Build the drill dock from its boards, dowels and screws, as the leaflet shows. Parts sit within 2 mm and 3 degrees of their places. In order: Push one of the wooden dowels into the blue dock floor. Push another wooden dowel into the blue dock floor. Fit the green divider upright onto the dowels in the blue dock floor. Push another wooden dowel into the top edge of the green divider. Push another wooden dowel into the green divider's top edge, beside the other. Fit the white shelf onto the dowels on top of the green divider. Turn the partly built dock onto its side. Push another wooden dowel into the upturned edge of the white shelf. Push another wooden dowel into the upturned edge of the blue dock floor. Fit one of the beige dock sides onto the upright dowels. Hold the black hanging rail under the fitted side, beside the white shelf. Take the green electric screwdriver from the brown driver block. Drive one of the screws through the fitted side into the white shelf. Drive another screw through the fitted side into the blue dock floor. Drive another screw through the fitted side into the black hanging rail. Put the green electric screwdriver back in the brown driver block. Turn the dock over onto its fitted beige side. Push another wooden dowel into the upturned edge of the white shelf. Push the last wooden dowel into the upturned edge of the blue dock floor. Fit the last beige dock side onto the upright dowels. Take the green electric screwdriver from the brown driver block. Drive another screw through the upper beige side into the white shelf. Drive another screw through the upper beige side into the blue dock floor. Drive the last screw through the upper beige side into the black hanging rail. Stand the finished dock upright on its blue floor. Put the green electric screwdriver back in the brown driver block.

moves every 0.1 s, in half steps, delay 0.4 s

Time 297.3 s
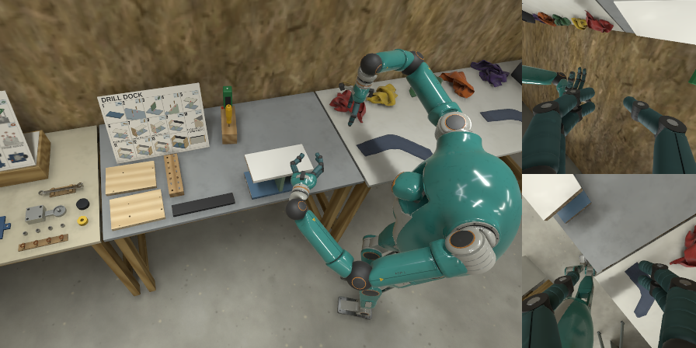C554 R606729497500600500523500597084t500449646i512549647m488550647e664695538 L560739446527501596407527526040t500529645i512472646m488473647e598762344

L491520492492502452500e507508504
L491520492492502452500
L491522492493500451500
L490522493493500451500
L490522491492500452500
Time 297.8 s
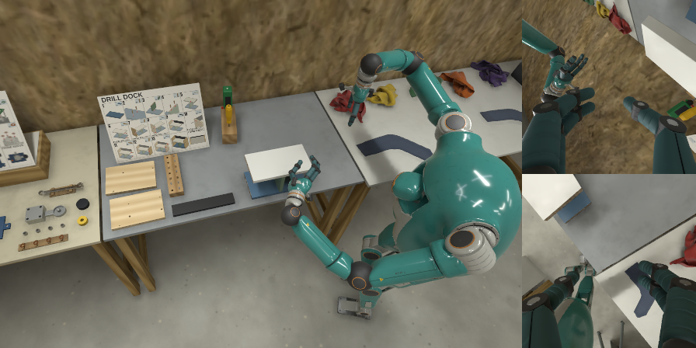C554 R606729497500600500523500597084t500449646i512549647m488550647e664695538 L558745444529495596431568525040t500529645i512472646m488473647e599763344

L490522491493500454500
L490524491493498454500
L487522491493498451500
L487524488493498451500
L487526488493496451500
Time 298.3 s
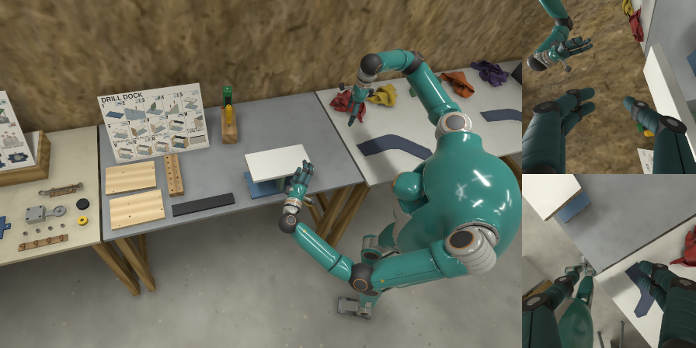C554 R606729497500600500523500597084t500449646i512549647m488550647e664695538 L555751442526489596469593519040t500529645i512472646m488473647e601765343

L487524488495496452500
L488524489495496452500
L487526488495496452500e513512488
L486526485495494452500e513512488
L488528487495494452500
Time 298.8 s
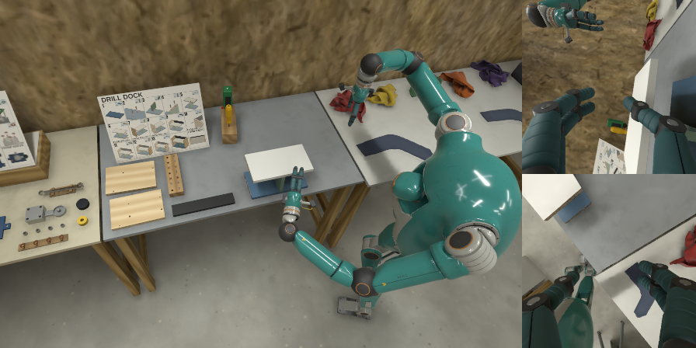C554 R606729497500600500523500597084t500449646i512549647m488550647e664695538 L551757439517485597514598513040t500529645i512472646m488473647e603768340

L488526487495494452500
L488530487495492452500
L488532487497490452500
L489532485497490452500
L492534485497490452500
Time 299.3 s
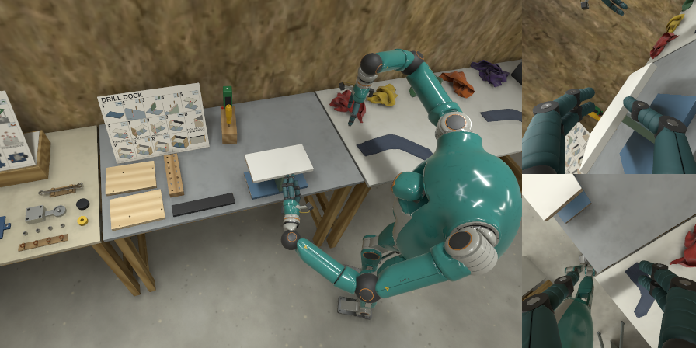C554 R606729497500600500523500597084t500449646i512549647m488550647e664695538 L548764436505485599556582510040t500529645i512472646m488473647e606770336

L494534486497490452500
L498538487499488453500
L501538487500488455500e523512477
L508538488500488457500e523512477
L512536492499488462500e515502471
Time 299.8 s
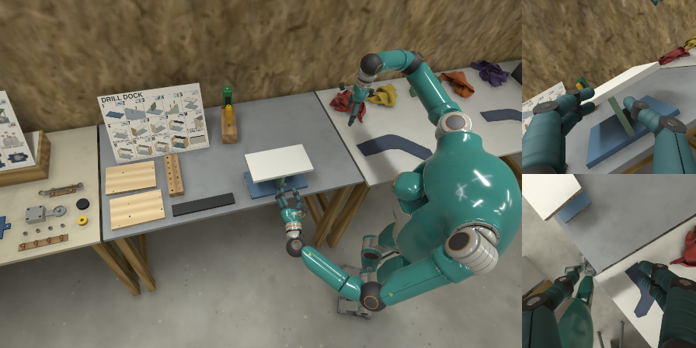C554 R606729497500600500523500597084t500449646i512549647m488550647e664695538 L544774432490489599586549514040t500529645i512472646m488473647e610772330

L515532495500490467500e507496471
L515528498500492476500e504494477
L512522511501494484500e498494490
L503512524501496490500e488494508
L496508534501498493500e481494521
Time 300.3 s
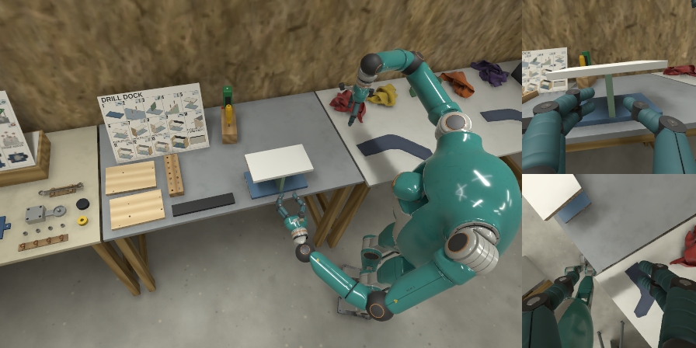C554 R606729497500600500523500597084t500449646i512549647m488550647e664695538 L546784429476497597596512525040t500529645i512472646m488473647e615774323

L492502539e477492528
L493500529
L495500512
hold
L500498500
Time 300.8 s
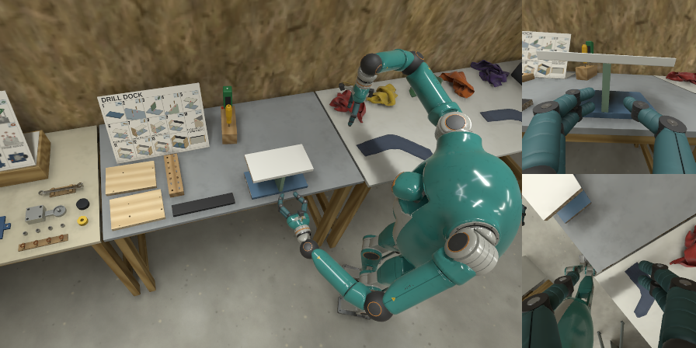C554 R606729497500600500523500597084t500449646i512549647m488550647e664695538 L547788434471499596596500529040t500529645i512472646m488473647e613773323

hold
hold
L492504515499500499500
L485506532
L477508549
R500500500 L474508560497500500500
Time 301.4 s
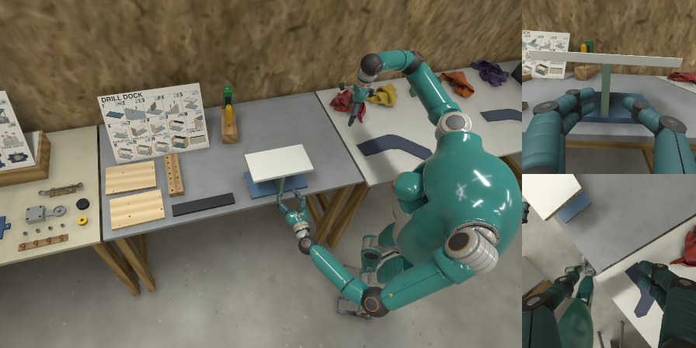C554 R606729497500600500523500597084t500449646i512549647m488550647e664695538 L546788437471499596596500529040t500529645i512472646m488473647e611772326

L474506565
L475504567
L481502561
L483500552500498500500
L487500539
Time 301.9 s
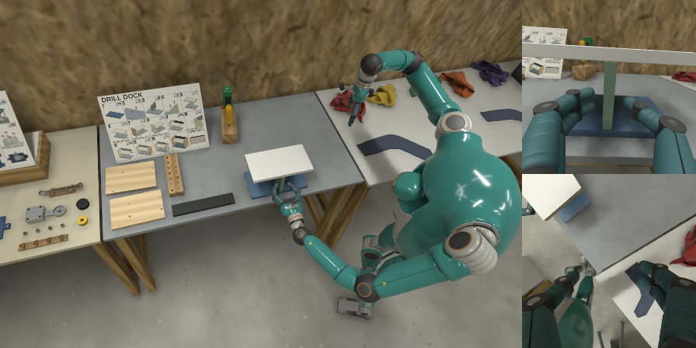C554 R606729497500600500523500597084t500449646i512549647m488550647e664695538 L541790448472500596596500528040t500529645i512472646m488473647e607771337

L492500527
L495500514
hold
hold
hold
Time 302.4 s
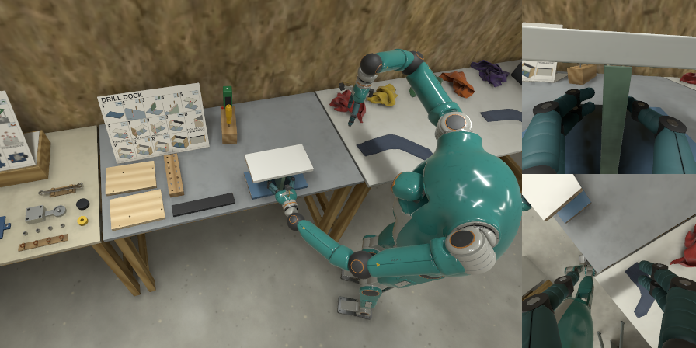C554 R606729497500600500523500597084t500449646i512549647m488550647e664695538 L536790462471500596596500529040t500529645i512472646m488473647e604767355

L500500500t500497500i500503500m500504500
Lt500496500i500504500m500505500
Li500504500m500505500
Lt500496501i500504501m500505500
Lt500496501i500504501m500505500
Lt500496500i500505500m500505500
Lt500494500i500506500m500505500
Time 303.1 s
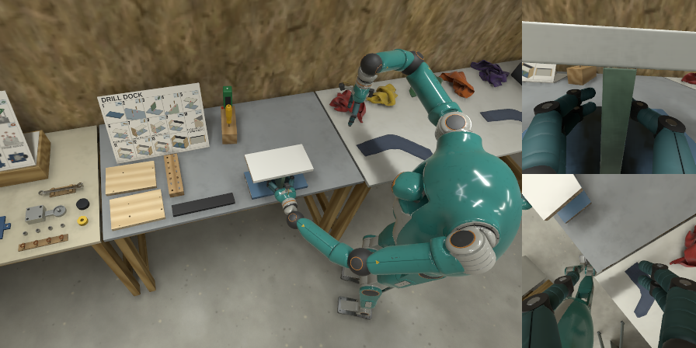C554 R606729497500600500523500597084t500449646i512549647m488550647e664695538 L536790464471501596596500529035t500527645i512474646m488475647e603767357

Lt500494500i500506500m500505500
Lt500495500i500505500m500505500
Li500506500m500505500
Lt500500499i500506500m500505500
Li500506500m500505500
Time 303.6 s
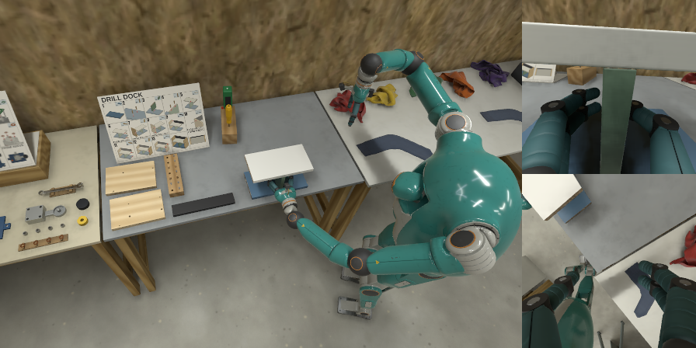C554 R606729497500600500523500597084t500449646i512549647m488550647e664695538 L536790464471501596596500529023t500521646i512480647m488482647e603767357

Li500503500m500500499
Lt500481492i500512494m500512494
Lt500465481i500524487m500524487
Lt500457469i500533478m500534479
Lt500459470
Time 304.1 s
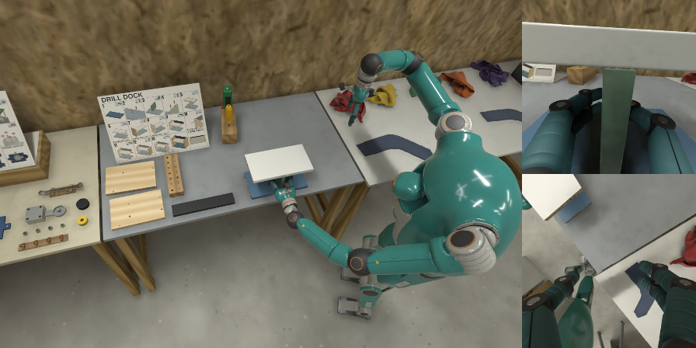C554 R606729497500600500523500597084t500449646i512549647m488550647e664695538 L536790463471501596596500529014t500519646i512488647m488488647e603767357

Lt500460471
Li500533479
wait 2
L500486497
L500470497499500501500
L499450501496502513500
L500438506494502524500
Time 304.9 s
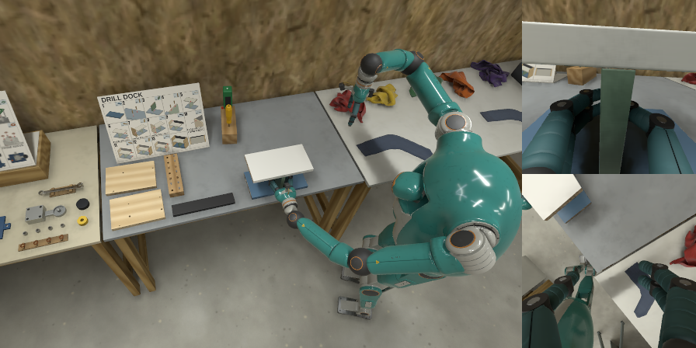C554 R606729497500600500523500597084t500449646i512549647m488550647e664695538 L536790464471501596596500529009t500515644i512489646m488489646e603767357

L499440504492502533500
L497448503489502539500
L495456503488500543500
L495460503488500543500
L495464503490500542500
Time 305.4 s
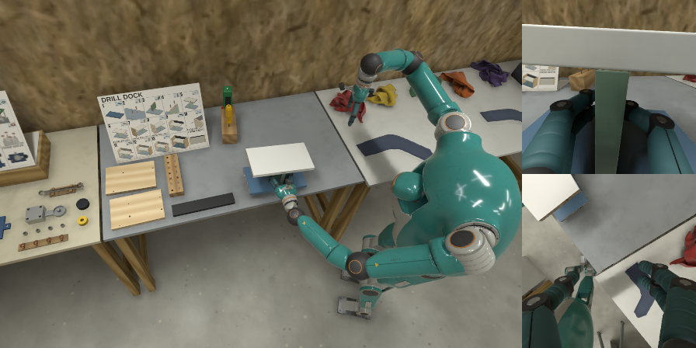C554 R606728497499600500523500597084t500449646i512549647m488550647e664695538 L535782464471501596595510529009t500515644i512489646m488489646e600764352

L495468503488500540500
L497474503489500539500e497496503
L496478502489500536500e500500503
L496484502490500529500e499500504
L497486503494500524500e497498503
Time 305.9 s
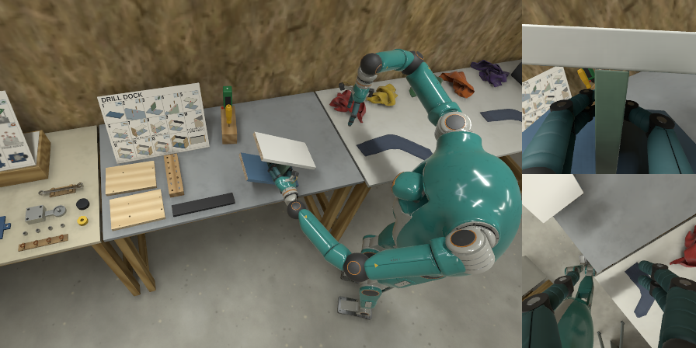C554 R606729497500600500523500597084t500449646i512549647m488550647e664695538 L534771464471501596584548525009t500515644i512489646m488489646e597760350

L499490501495500520500e500498503
L499494501494500519500e500498503
L497492500494500519500
L497494500494500519500
L497494500497500519500
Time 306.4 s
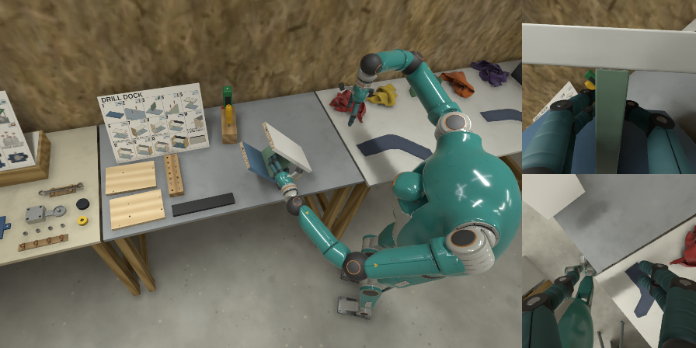C554 R606729497500600500523500597084t500449646i512549647m488550647e664695538 L533766465471501596565574519009t500515644i512489646m488489646e596760351

L499496501497500519500
L500498500494500519500
L499498501494500519500
L499498501494500519500
L499500501494500519500
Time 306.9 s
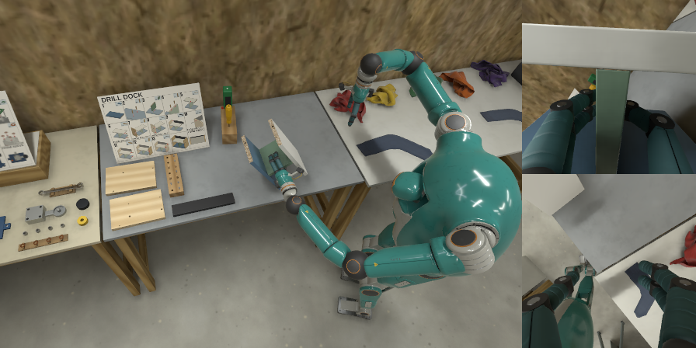C554 R606729497500600500523500597084t500449646i512549647m488550647e664695538 L532765466471500596550585515009t500515644i512489646m488489646e596760352

L497500500495500520500t500461473i500534479
L499500501495500520500
L497502500495500520500
L499502501494500522500
L497508503491500525500
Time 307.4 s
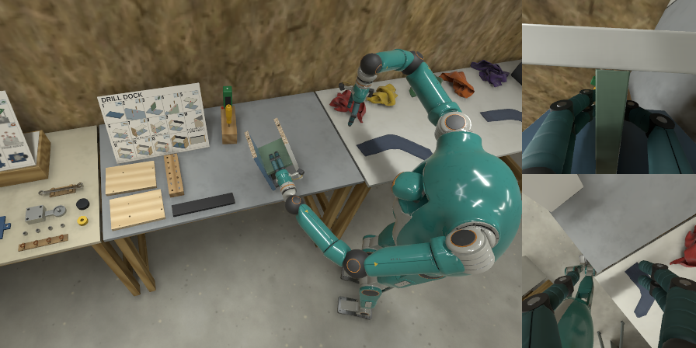C554 R606729497500600500523500597084t500449646i512549647m488550647e664695538 L531766466471501596534594509009t500515644i512489646m488489646e597760353

L496512502492500527500
L497522500494500524500
L499532501495500517500
L499530501498500509500
L500520500
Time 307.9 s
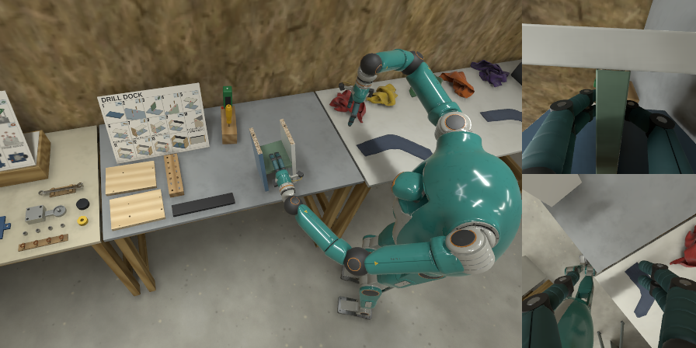C554 R606729497500600500523500597084t500449646i512549647m488550647e664695538 L530768466471501596514599503009t500515644i512489646m488489646e599762356

L503508500
L503504500
hold
hold
L500498500500500500500
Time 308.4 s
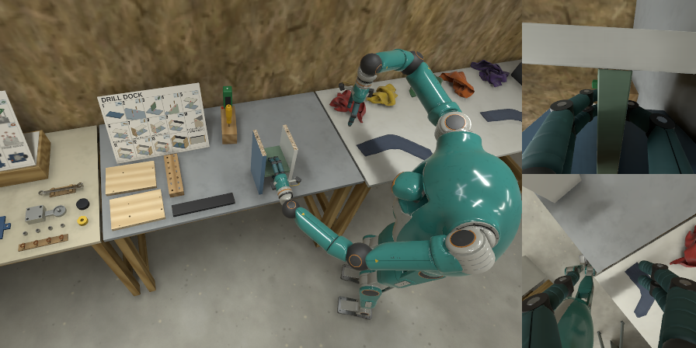C554 R606729497500600500523500597084t500449646i512549647m488550647e664695538 L530775467471500596500600500009t500515644i512489646m488489646e602764361

hold
hold
Li500534478
L500500500t500474486i500522488m500522489
Lt500495499i500504499m500504499
Lt500501500i500499500m500499500
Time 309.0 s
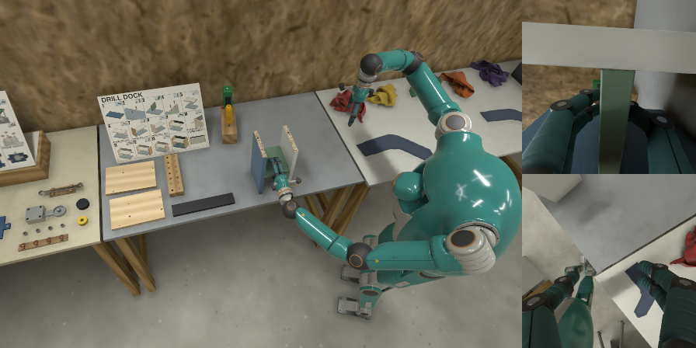C554 R606729497500600500523500597084t500449646i512549647m488550647e664695538 L530775467471500596500600501009t500515644i512489646m488489646e602765361

Lt500502500i500498500m500498500
Lt500503499i500497499m500497499
Lt500506500i500492500m500492500
Lt500511500i500485500m500486500
Lt500508501i500489501m500489501
Lt500504501i500494500
Lm500498500
hold
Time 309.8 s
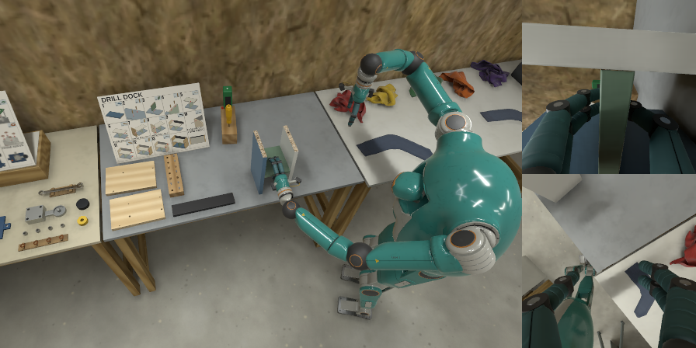C554 R606729497500600500523500597084t500449646i512549647m488550647e664695538 L530775467471500596500600500018t500520644i512485646m488485646e602765361

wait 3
L500498500
L500498500499500501500
L500498500
hold
hold
L508502473t500497500i500502500m500502500
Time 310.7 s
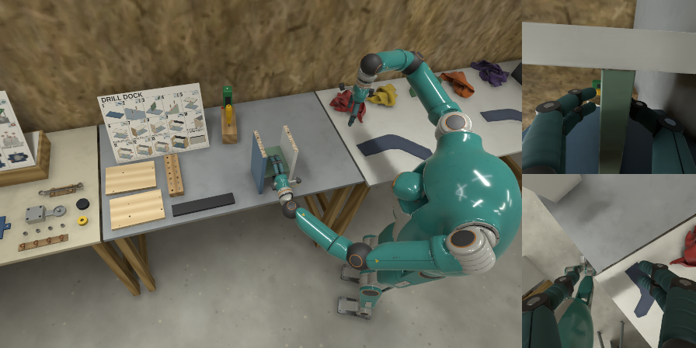C554 R606729497500600500523500597084t500449646i512549647m488550647e664695538 L530775467471500596500600500036t500527646i512474647m488474646e602764361

L517504442t500489500i500511500m500511500
L526504411t500488500i500512500m500512500
L533498398t500495498i500504499m500504499
L532496408499502504500t500480491i500515494m500515494
L527488431496504507500t500495499i500504499m500503499
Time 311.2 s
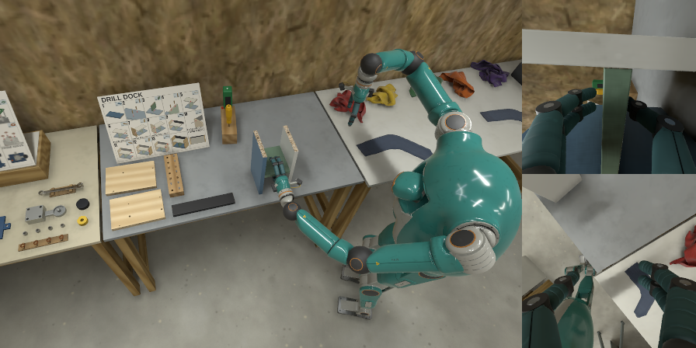C554 R606729497500600500523500597084t500449646i512549647m488550647e664695538 L531775463471501596500600499034t500526646i512475647m488475646e602765358

L519478464492508515500t500483493i500514495m500514495
L516468488490510523500t500508504i500496503m500496503
L520460499486514533500t500508504m500496503
L525458499482516538500
L528458496481516542500e480466474
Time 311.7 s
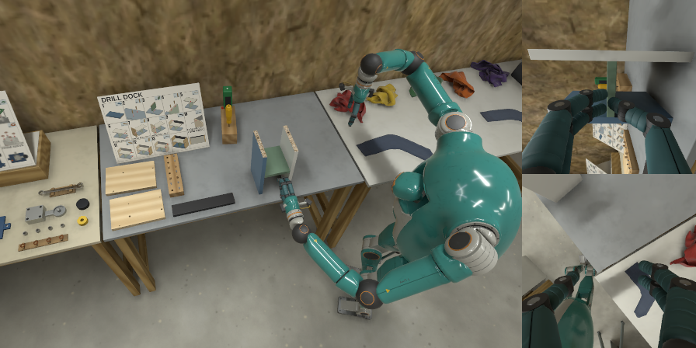C554 R606729497500600500523500597084t500449646i512549647m488550647e664695538 L538774440472502596496600497001t500508642i512490644m488489644e607770332

L531462493481518542500
L530468487481518542500t500501500
L532474485483518543500
L532476483484520542500
L530480481482520541500
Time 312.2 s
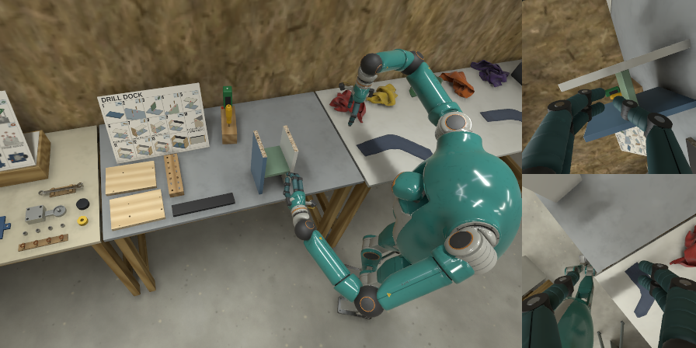C554 R606729497500600500523500597084t500449646i512549647m488550647e664695538 L545763439483509598461591485011t500514645i512487646m488487647e602762324

L527482479484522542500
L527484476484522542500
L527488473484522542500
L525490472484522542500
L521492471485524540500
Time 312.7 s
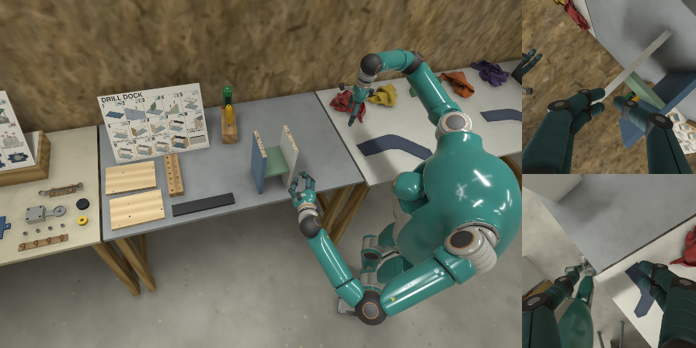C554 R606729497500600500523500597084t500449646i512549647m488550647e664695538 L554757434495522598426565482012t500515645i512487646m488486647e598753316

L520492469484524539500
L518492465484524539500
L518494465485526540500
L514498464487526539500
L512498463485526538500
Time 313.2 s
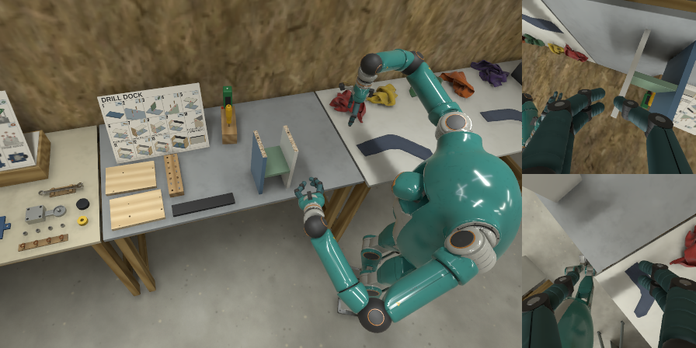C554 R606729497500600500523500597084t500449646i512549647m488550647e664695538 L561754426504536593405529493012t500515645i512487646m488486647e597746310

L509498463485528538500
L508498461485530538500
L505500459484530536500
L503500457484530536500
L502502456485530535500
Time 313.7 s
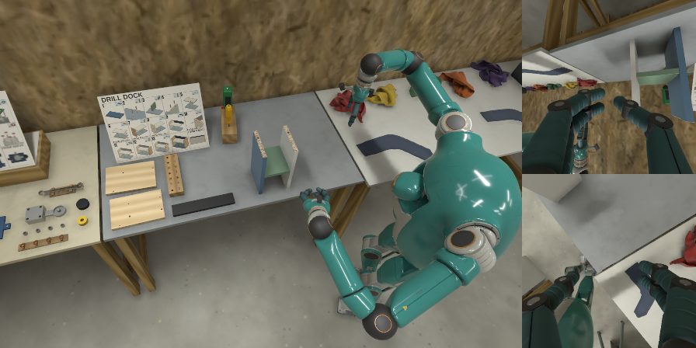C554 R606729497500600500523500597084t500449646i512549647m488550647e664695538 L565753416509551585402492516012t500515645i512487646m488486647e597739304

L500504455485532535500
L496504453483532533500
L493504454482534532500
L490506454483534531500
L489508452483534531500
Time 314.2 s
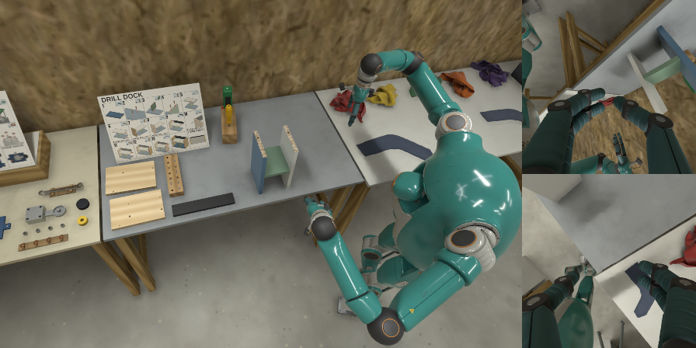C554 R606729497500600500523500597084t500449646i512549647m488550647e664695538 L566754404512567574418465545012t500515645i512487646m488486647e598732300

L486508450482536529500
L484508448482538527500
L482510449482538527500
L479512449482538527500
L476514446481538524500
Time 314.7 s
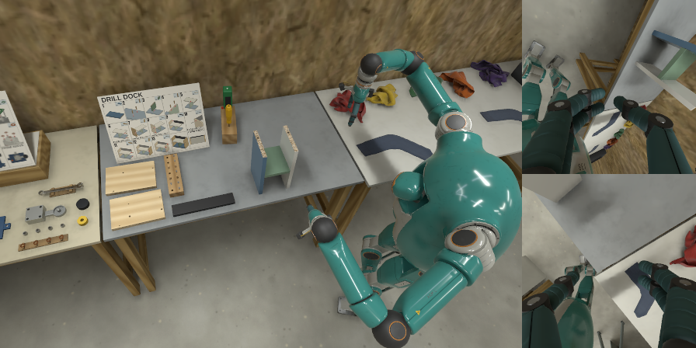C554 R606729497500600500523500597084t500449646i512549647m488550647e664695538 L563756391510581558451453573012t500515645i512487646m488486647e598726297

L473514443480540522500
L470516444480540520500
L466518445478540518500
L461520444478542515500
L460522443478542515500
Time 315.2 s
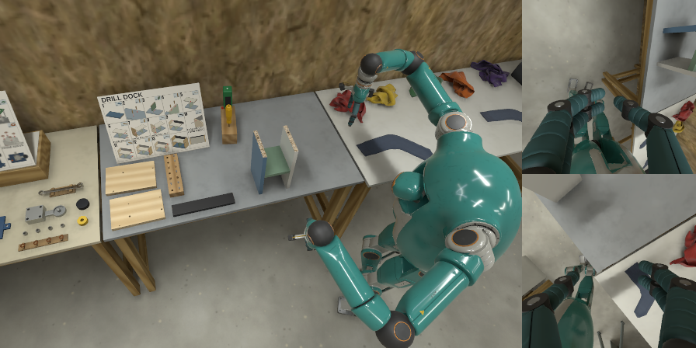C554 R606729497500600500523500597084t500449646i512549647m488550647e664695538 L558759376507592540492461592012t500515645i512487646m488486647e599722295

L456524442478544513500
L451526440478544510500
L453526447479538508500
L459524453483534507500
L468518464486526504500
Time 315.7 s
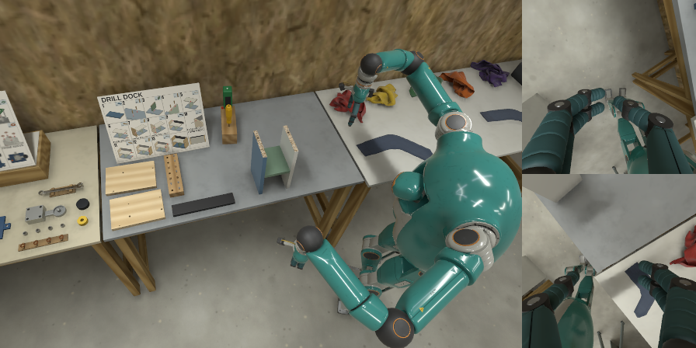C554 R606729497500600500523500597084t500449646i512549647m488550647e664695538 L547765359504598518534482592012t500515645i512487646m488486647e597719296

L476514476489518503500
L487508488
L496502496499502501500
hold
hold
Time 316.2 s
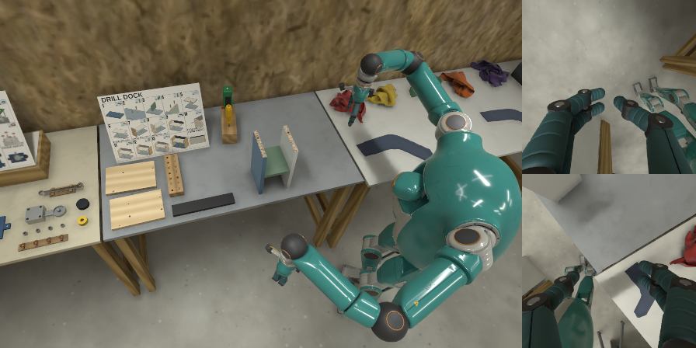C554 R606729497500600500523500597084t500449646i512549647m488550647e664695538 L536771346502600501561498579012t500515645i512487646m488486647e595719300

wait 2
B501501499
B505504494
B510508488
B515512482
B520516476
B525519470
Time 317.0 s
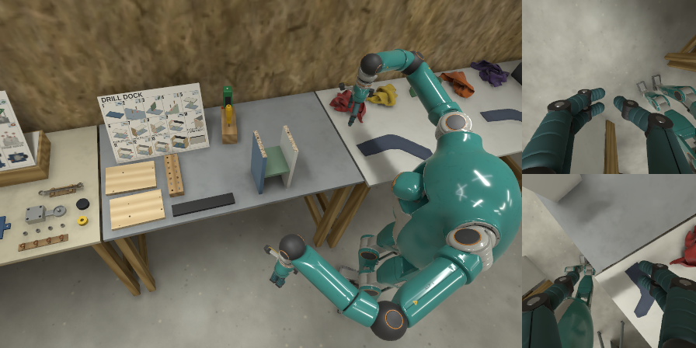C554 R606729497500600500523500597084t500449646i512549647m488550647e664695538 L535771345501600500563500577012t500515645i512487646m488486647e594719300

B530522465
B534525460
B538528456
B541530452
B543532449
